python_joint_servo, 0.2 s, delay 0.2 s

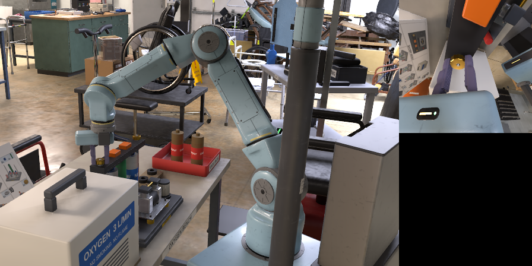R joints 9 34 45 99 -46 69 -118, 532 182 241, -1 0 -100, -59 -81 0, 25. Torso joints 502. Base. Camera -419 925 735, 59 -74 -32, -77 -64 4
arm.servo_j([0.165, 0.600, 0.780, 1.722, -0.808, 1.204, -2.057])
arm.gripper.move(0.025)
torso.move(0.502)
base.move(0.000, 0.000, 0.000)

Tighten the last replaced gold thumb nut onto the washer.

arm.servo_j([0.030, 0.547, 0.597, 1.724, -0.673, 1.162, -1.268])
arm.gripper.move(0.021)
torso.move(0.501)
